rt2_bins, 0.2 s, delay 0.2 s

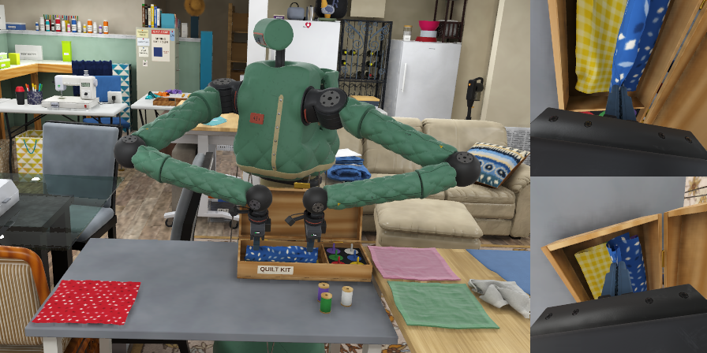R 499 144 85, -28 -14 -95, -85 -43 31, 2. L 414 311 85, -28 -14 -95, -84 -43 31, 2. Base. Camera 2055 880 836, -87 -40 -28, -43 90 5

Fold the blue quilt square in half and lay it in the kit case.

0 135 131 122 131 123 128 249 135 131 122 132 123 128 252 128 128 128
